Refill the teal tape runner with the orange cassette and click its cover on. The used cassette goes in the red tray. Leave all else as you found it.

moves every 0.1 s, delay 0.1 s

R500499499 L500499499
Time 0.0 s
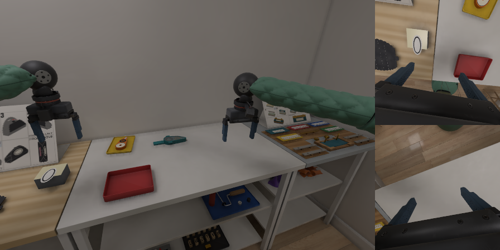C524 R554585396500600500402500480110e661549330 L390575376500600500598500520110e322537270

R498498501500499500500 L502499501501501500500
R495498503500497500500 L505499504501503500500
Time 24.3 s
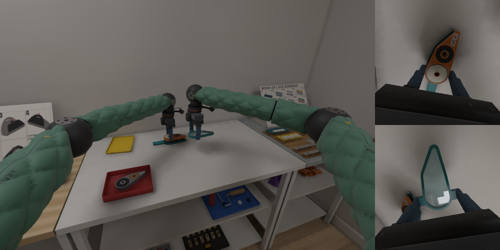C524 R511604438500600500532500405085e613555363 L475619462500600500533500406056e419557347

hold
hold
hold
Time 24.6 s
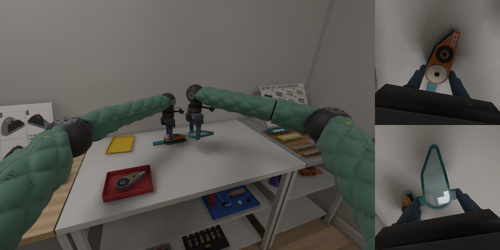C524 R511604438500600500532500405085e613555363 L475619462500600500533500406056e418557347

hold
L499499498
L499502498
L499506498
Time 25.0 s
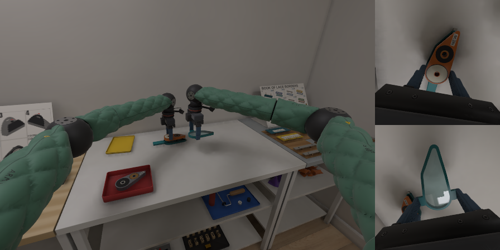C524 R511604438500600500532500405085e613555363 L475620462500600500533500406056e418557347

L499508498
L499509498
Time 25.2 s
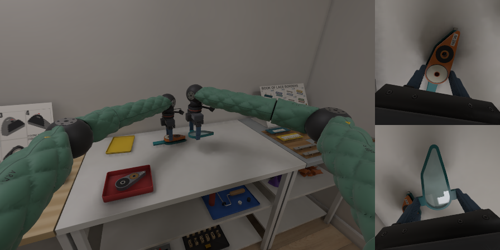C524 R511604438500600500532500405085e613555363 L475622462500600500533500406056e418559347

L499507498
L500504498
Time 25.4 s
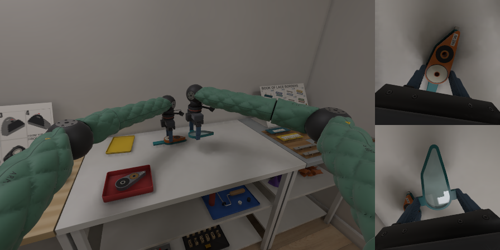C524 R511604438500600500532500405085e613555363 L475624462500600500533500406056e418560347

L500501498
hold
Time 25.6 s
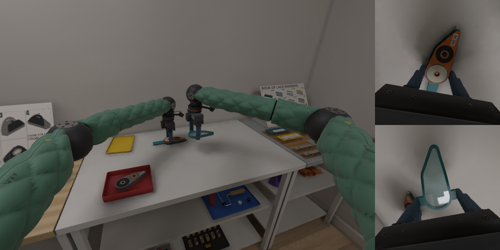C524 R511604438500600500532500405085e613555363 L475624462500600500533500406056e418560347

L499499499500500500500
hold
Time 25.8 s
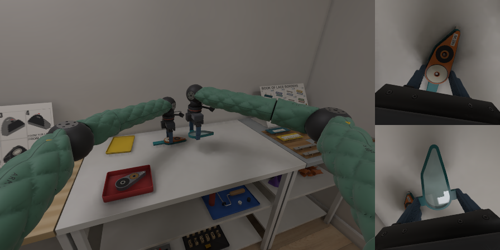C524 R511604438500600500532500405085e613555363 L475624462500600500533500406056e419560347

hold
hold
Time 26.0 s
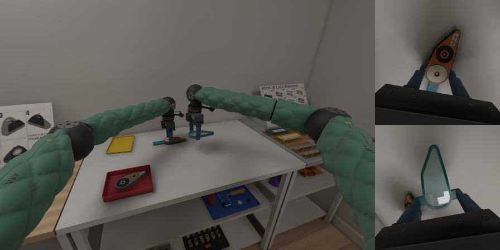C524 R511604439500600500532500405085e613555363 L475624462500600500533500406056e419560347

L499499498500500500520
hold
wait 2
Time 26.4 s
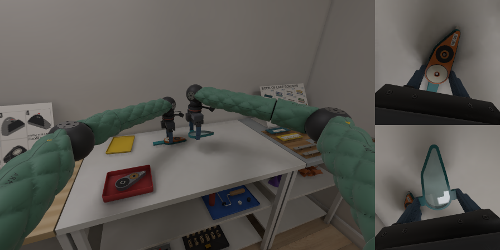C524 R511604439500600500532500405085e613555363 L475625462500600500533500406075e419560347

hold
hold
L499496498
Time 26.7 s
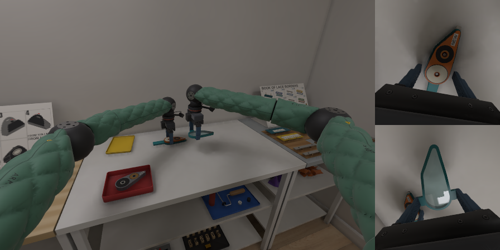C524 R511604438500600500532500405085e613555363 L475625462500600500533500406076e419560347

L499493498
L500484498
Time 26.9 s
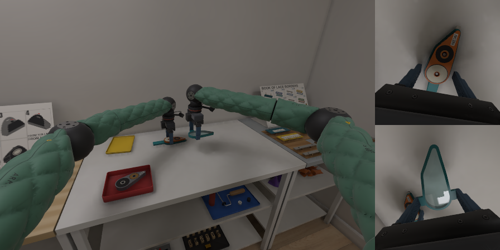C524 R511604438500600500532500405085e613555363 L475624462500600500533500406076e419560347

L500472498e518491503
R497498500 L498464498
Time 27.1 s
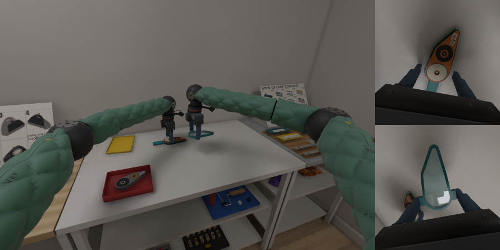C524 R511604438500600500532500405085e613555363 L475619462500600500533500406076e419557347

R494498502501500499500 L494461497
R485497507501500498500 L484469493
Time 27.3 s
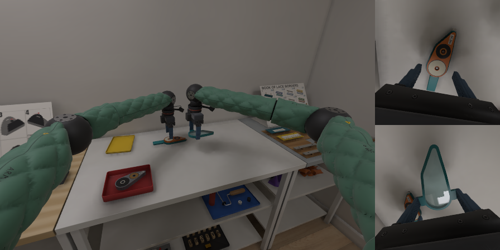C524 R510603439500600500532500405085e611554363 L474610461500600500533500406076e418552346

R472498515502500496500e457498516 L470478489
R460499522502500494500e441496519 L456488485
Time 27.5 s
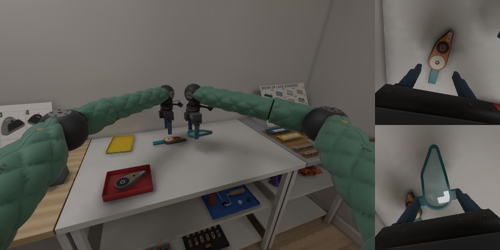C524 R507603441501600500532500405085e604554366 L471606460500600500533500406076e411549345

R453500526503500493500e431497519 L448495482
R453504526503501493500e426502517 L447499481
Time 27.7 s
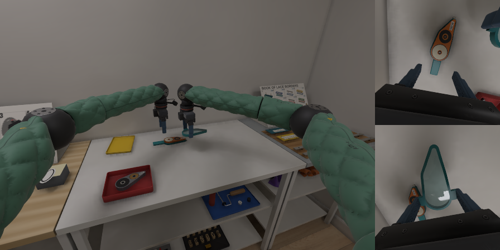C524 R498604446506600501532499405085e592552369 L461605457500600500533500406076e400549342

R454509527503501493500e423505513 L448497481
R457516525503500493500e424511509 L448497481
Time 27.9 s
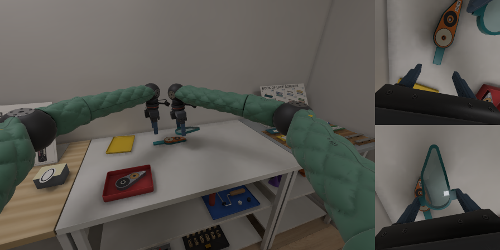C524 R486606453512599503532499405085e579552372 L448605452500600500533500406076e391548338

R462522521503500494500e428514506 L447498481
R471523515503500496500 L451498482
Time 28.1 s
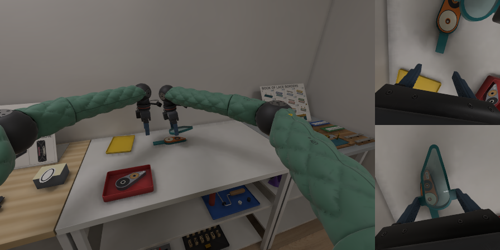C524 R478611458517598504532499405085e566554373 L437605449500600500533500406076e381548333

R484519509 L461499485
R494512504501500499500 L474497489e489505494
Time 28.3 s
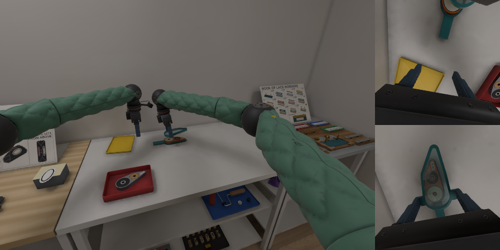C524 R475614460519598506532500405085e561555373 L430605446501600500533500406076e375548329

R500507501 L486498493
R501502499 L495498497
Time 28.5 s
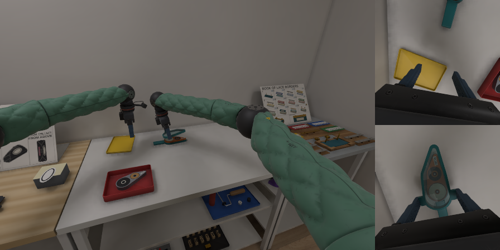C524 R474617461519598506532500405085e559556373 L425605444500600500533500406076e372548327

hold
hold
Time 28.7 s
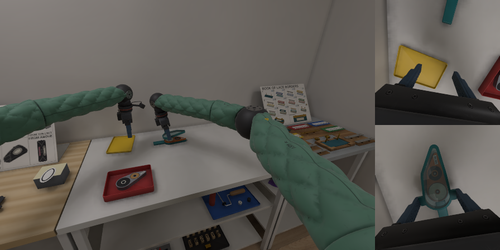C524 R474617461519598506532500405085e559556373 L424605444500600500533500406076e371548327

hold
hold
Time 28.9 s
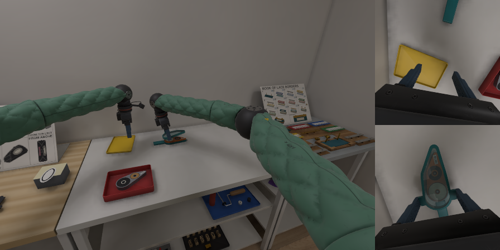C524 R473618461519598506532500405085e559556373 L424605444500600500533500406076e371548327

hold
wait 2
R503498499 L502498499
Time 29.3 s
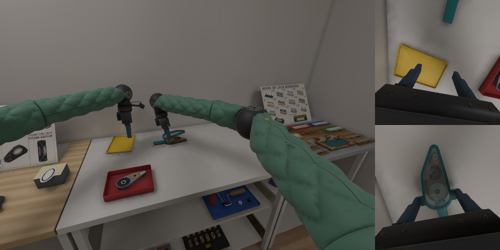C524 R473618461519598506532500405085e559556373 L424605444500600500533500406076e372548327

R504498499 L503498499
hold
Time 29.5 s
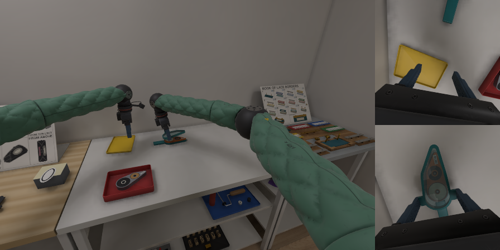C524 R474617461519598506532500405085e560556373 L424605444500600500533500406076e372548327

L502498499
hold
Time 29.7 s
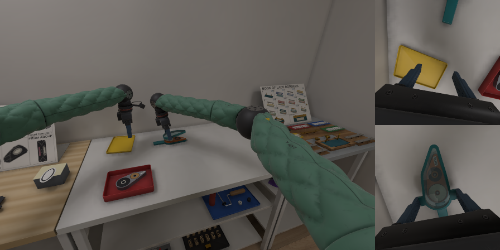C524 R474617461519598506532500405085e560556373 L425605444500600500533500406076e372548328

R501499499
hold
R502501499
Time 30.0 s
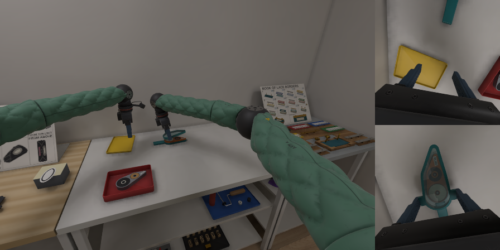C524 R474618461519598506532500405085e560557373 L425605444500600500533500406076e372548328

R501503499
R501505499
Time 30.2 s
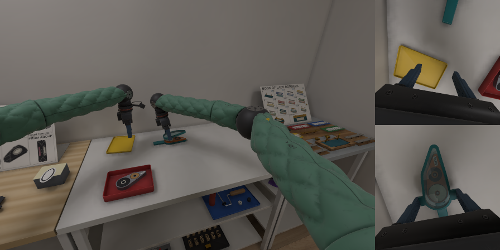C524 R475618461519598506532500405085e560557373 L425605444500600500533500406076e372548328

R501506499
R501506499
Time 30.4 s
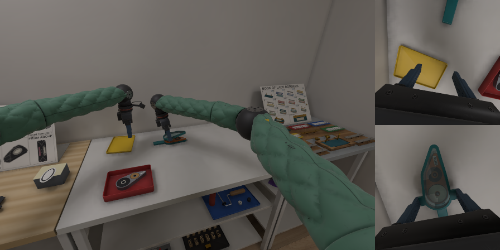C524 R474620461519598506532500405085e560558373 L425605444500600500533500406076e372548328

R502504499
R503501499
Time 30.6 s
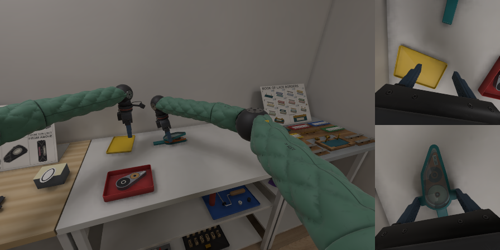C524 R474621461519598506532500405085e560559373 L425605444500600500533500406076e372548328

R504500499500501501500
R504499499500501502500
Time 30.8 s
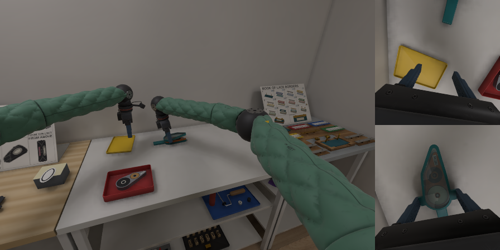C524 R475622461519598506532500405085e560559373 L425605444500600500533500406076e372548328

R503500500499500504500
R502501500498500507500
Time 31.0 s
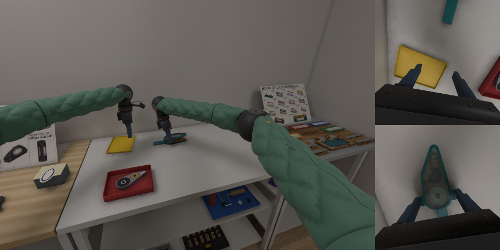C524 R476622461518598506531500405085e562560373 L425605444500600500533500406076e372548328

R502502500497500510500
R502501499497500510500
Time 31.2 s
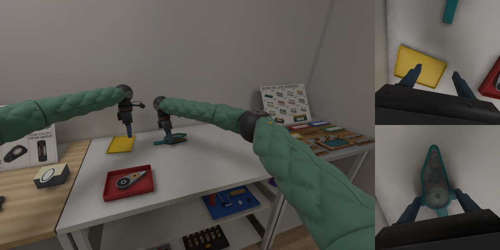C524 R476623462510599503531500405085e565562373 L425605444500600500533500406076e372548328

R501501498497500509500 L501498499
R500501498498500507500
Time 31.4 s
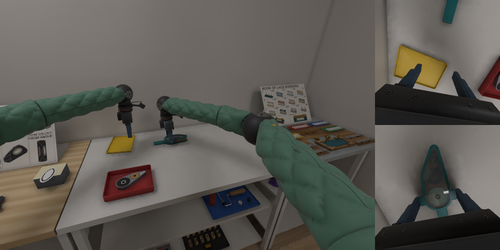C524 R476623462503600501531500405085e567563373 L425605444500600500533500406076e372548327

R500501499498500505500
R500501499
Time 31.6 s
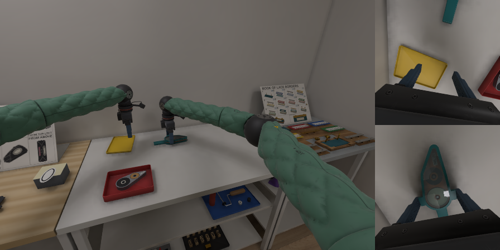C524 R476624462499600500531500405085e568565373 L424605444500600500533500406076e372548328

hold
hold
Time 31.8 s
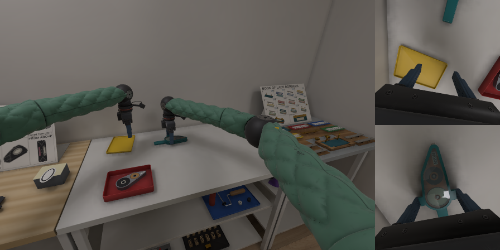C524 R476624462500600500531500405085e568565373 L424605444500600500533500406076e372548328

R500501499
R500503499
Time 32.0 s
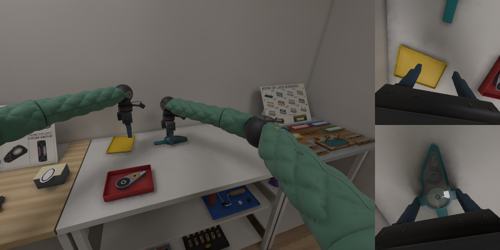C524 R476624462500600500531500405085e568565373 L425605444500600500533500406076e372548328

R500507499e489507499
R500511499
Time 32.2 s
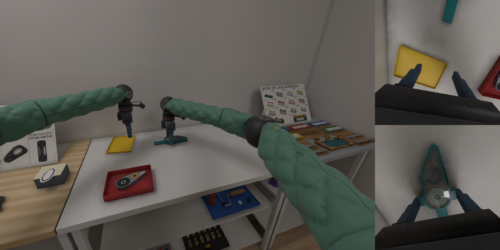C524 R476624462500600500531500405085e568565374 L424605444500600500533500406076e372548328

R501513499
R501515499
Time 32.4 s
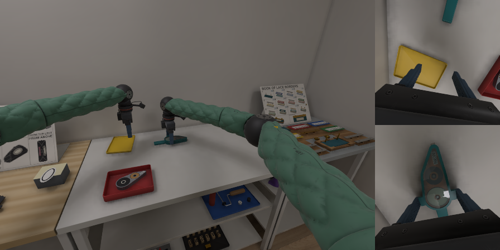C524 R476624463500600500531500405085e567564374 L424605445500600500533500406076e372548329

hold
hold
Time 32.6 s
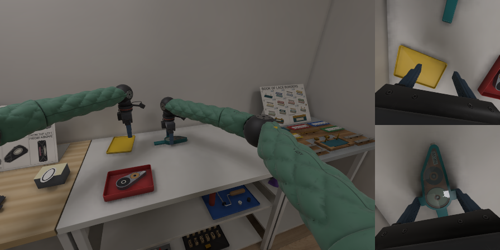C524 R476624463500600500531500405085e567565374 L424605445500600500533500406076e372548329

R500512499
R500508499
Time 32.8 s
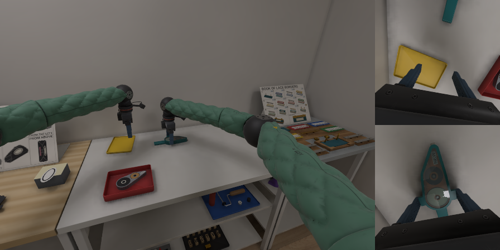C524 R475624463500600500531500405085e567565375 L424605445500600500533500406076e372549329

R501503499
R501498499
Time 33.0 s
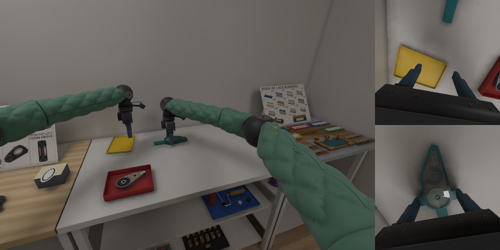C524 R475624463500600499531500405085e567565374 L424605445500600500533500406076e372548329

R501495498
R501493498
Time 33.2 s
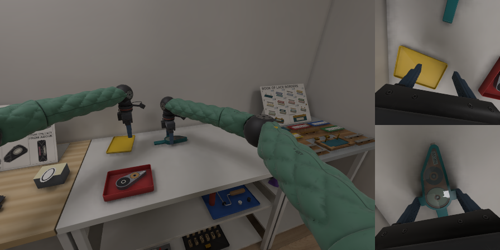C524 R476624462500600499531500405085e568564373 L424605445500600500533500406076e372548328

R501492498
hold
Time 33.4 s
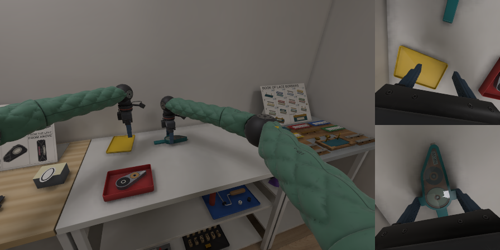C524 R476623462499600499531500405085e568564373 L425605444500600500533500406076e372548327

R500497498
hold
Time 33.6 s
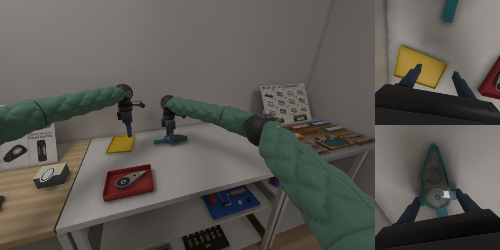C524 R476622462499600499531500405085e568564373 L425604444500600500533500406076e372548328

hold
hold
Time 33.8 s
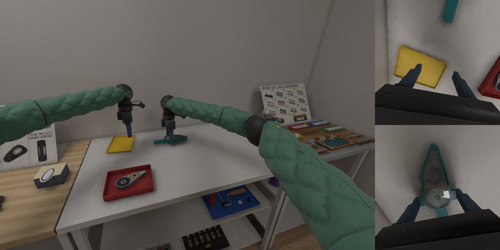C524 R476623462499600499531500405085e568564373 L425605444500600500533500406076e372548328

hold
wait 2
R500498499
